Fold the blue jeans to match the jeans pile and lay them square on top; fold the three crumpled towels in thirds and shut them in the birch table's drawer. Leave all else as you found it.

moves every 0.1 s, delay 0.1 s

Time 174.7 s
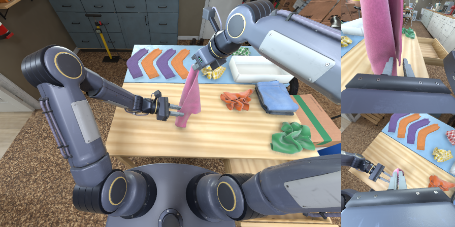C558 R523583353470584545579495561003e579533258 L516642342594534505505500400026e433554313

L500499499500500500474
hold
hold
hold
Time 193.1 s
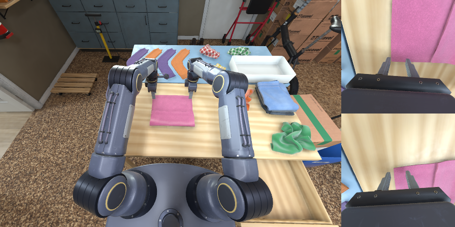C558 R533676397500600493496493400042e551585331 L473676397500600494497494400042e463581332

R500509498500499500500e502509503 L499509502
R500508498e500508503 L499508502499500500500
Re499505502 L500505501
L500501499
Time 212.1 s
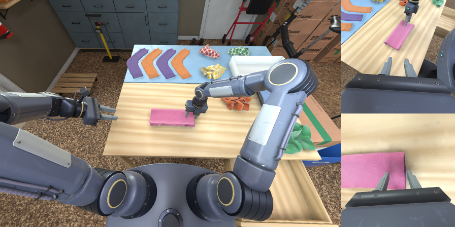C558 R531677356486599500599514496051e579564315 L438632332565571528540500408034e424533268

hold
hold
R500500499
hold
R500501499
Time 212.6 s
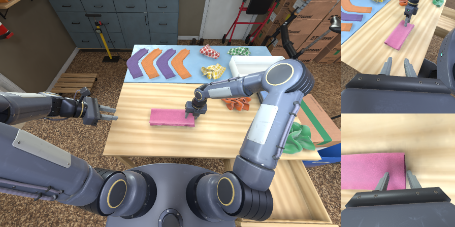C558 R531679356486599500599514497051e579565316 L438632332565571528539500408034e424533268

R500502499
R500503499
R500503499
R500502499
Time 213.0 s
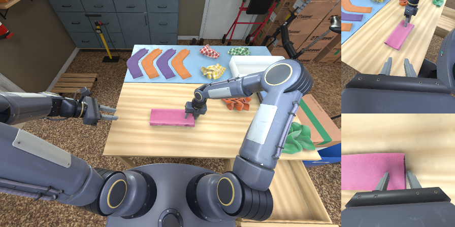C558 R531680356486599500599514497051e578566317 L438632332565571528539500408034e424533268

R499502499
hold
R500501499500500500495
R500502499
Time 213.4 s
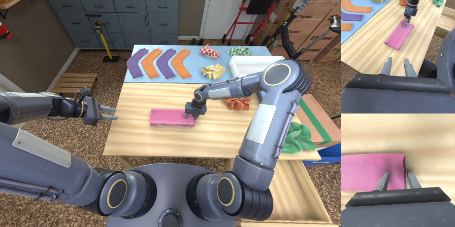C558 R531681356486599500599514497050e578566317 L438632332565571528539500408034e424533268

hold
hold
R501502499500500500493
R500502499
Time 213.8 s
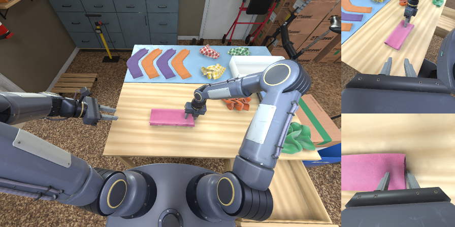C558 R531681356486599500599515497046e578567317 L438632332565571528539500408034e424533268

R499502499500501501492
R498503499500501502500
R499503499500500502492
R498502499500500502500
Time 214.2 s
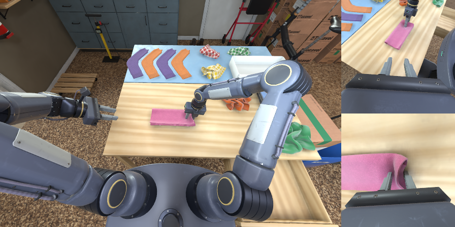C558 R530681356483599501598517496033e579567317 L438632332565571528539500408034e424533268

R499503499500500502493
R498503499500500502500
R498503499500500502490
R497502499500500502500
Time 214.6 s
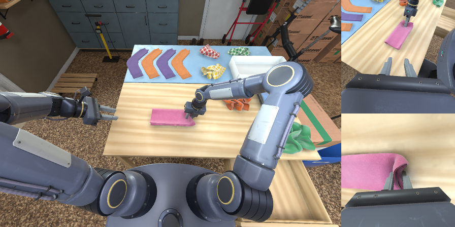C558 R528680356479598501598521496021e581568317 L438632332565571528539500408034e424533268

R498502498500500502492
R497503499500500502500
R497503499500500502492
R498502498500500501492
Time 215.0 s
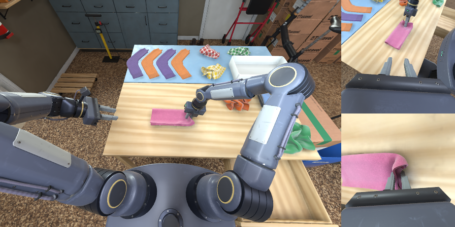C558 R527680356476597501597524496015e583569317 L438632332565571528539500408034e424533268

R499502498500500501493
R499502499500500500493
R499503499500500500493
hold
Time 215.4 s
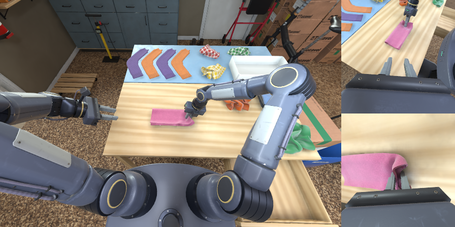C558 R527680356474597501596526496013e583569317 L438632332565571528539500408034e424533268

R500502498
hold
hold
hold
R498492499499499499500
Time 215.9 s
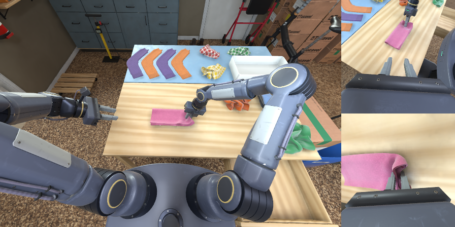C558 R527680356474596501596526496013e584569316 L438632332565571528539500408034e424533268

R497482499
R497475499500499499494
R497472499500499499495
R496470499500500499495
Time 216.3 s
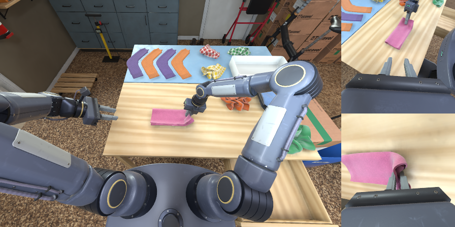C558 R526672356475597500597525497011e583565314 L438632332565571528539500408034e424533267

R496469499500500499500
R495469499500500499500
R493468499500500499500
R492467499500500499500
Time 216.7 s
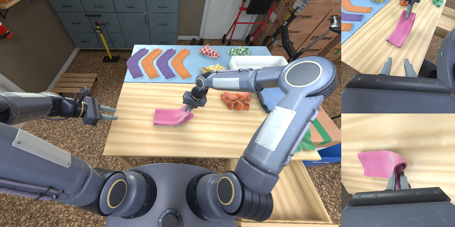C558 R523658356477597501597523497011e582558308 L438632332565571528539500408034e424533268

R492467499500499498500
R493467499e497491491
R494467498500500499500e499492491
R497468497500500499500
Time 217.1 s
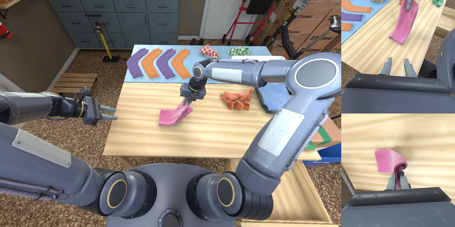C558 R520643356479598500598521497011e580552304 L438632332565571528540500408034e424533267

R499468496500500499500
R503469495500500498500
R506469494
R508472492499500499500
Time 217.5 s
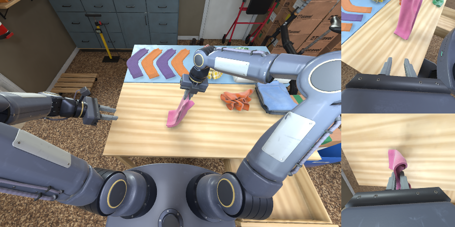C558 R520631355481598501598519497011e579548298 L438632332565571528539500408034e424533268

R510474492499500499500
R511475492500500498500
R510477492
R506487494
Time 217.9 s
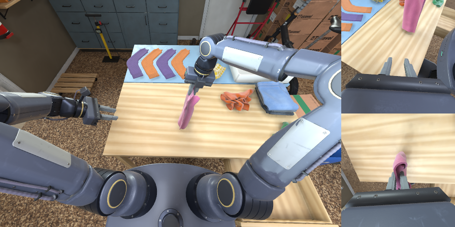C558 R524618351483598500598517497011e580543291 L438632332565571528539500408034e424533268

hold
hold
hold
hold
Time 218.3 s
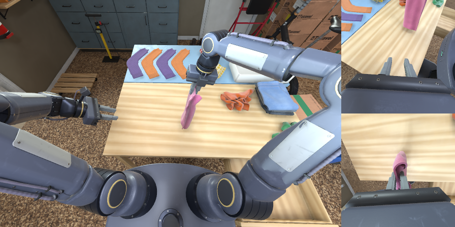C558 R525616350483599500598517497011e581542288 L438632332565571528539500408034e424533268

hold
hold
hold
hold
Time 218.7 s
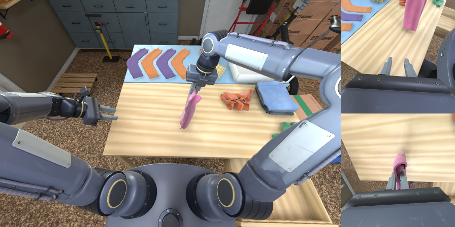C558 R525616350483599500598517497011e581542288 L438632332565571528539500408034e424533268

hold
hold
hold
hold
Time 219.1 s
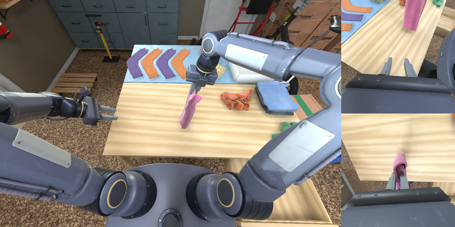C558 R525616350483599500598517497011e581542288 L438632332565571528539500408034e424533268

hold
hold
hold
hold
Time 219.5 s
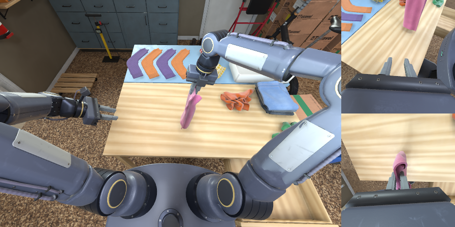C558 R525616350483599500598517497011e581542288 L438632332565571528539500408034e424533268

hold
hold
hold
hold
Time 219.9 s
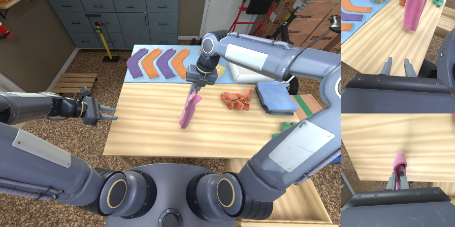C558 R525616350483599500598517497011e581542288 L438632332565571528539500408034e424533268

hold
hold
hold
hold
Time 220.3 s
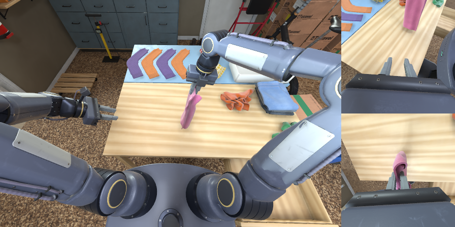C558 R525616350483599500598517497011e581542288 L438632332565571528539500408034e424533268

hold
hold
hold
hold
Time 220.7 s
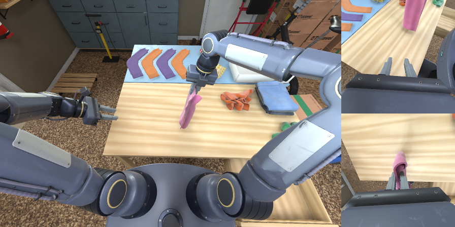C558 R525616350483599500598517497011e581542288 L438632332565571528539500408034e424533268

hold
hold
hold
hold
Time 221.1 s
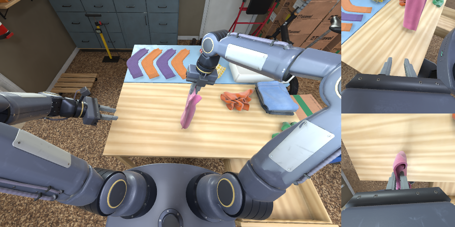C558 R525616350483599500598517497011e581542288 L438632332565571528539500408034e424533268

hold
hold
R510497495
R520495491
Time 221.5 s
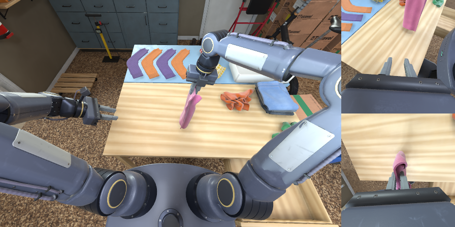C558 R526616350483599500598517497011e581542288 L438632332565571528540500408034e424533268

R525495488500500501500
R525496488
R525496488500500501500
R524496487
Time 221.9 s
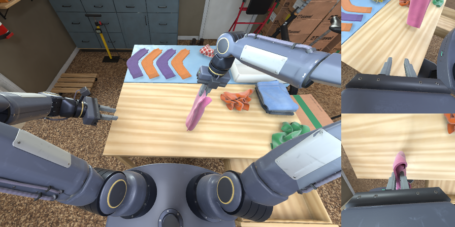C558 R535615346482598500598518497011e584540280 L438632332565571528539500408034e424533268

R525496485500500501500
R526496484
R526496484500500501500
R526496483
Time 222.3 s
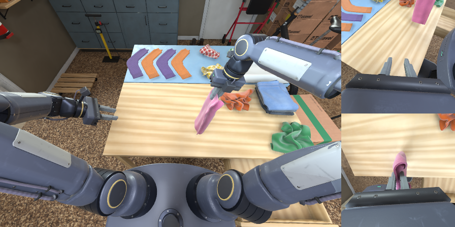C558 R547613340480598501598520497011e585537269 L438632332565571528539500408034e424533268

R526497483500500501500
R526497482500500501500
R525497481500500501500
R524498480500500502500
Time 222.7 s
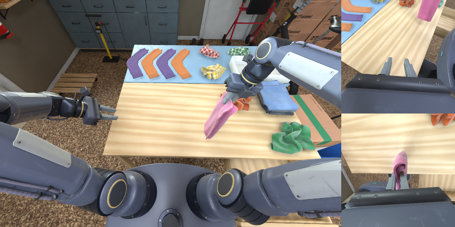C558 R559612332478598501598522497010e583535258 L438632332565571528539500408034e424533268

R524499480
R524499479499500501500
R525499476
R525500475500500501500
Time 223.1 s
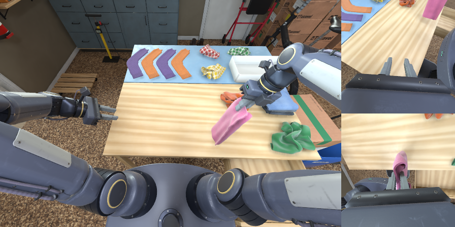C558 R569612323476597501597524497010e579533249 L438632332565571528539500408034e424533268

R526500474500500502500
R525500473500500502500
R525501471
R524501470500500501500
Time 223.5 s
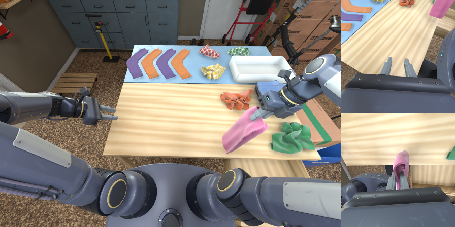C558 R579612314474596501596526497010e573532241 L438632332565571528539500408034e424533268

R522501470e485498493
R521501470499500502500
R520502469
R517502470500500501500
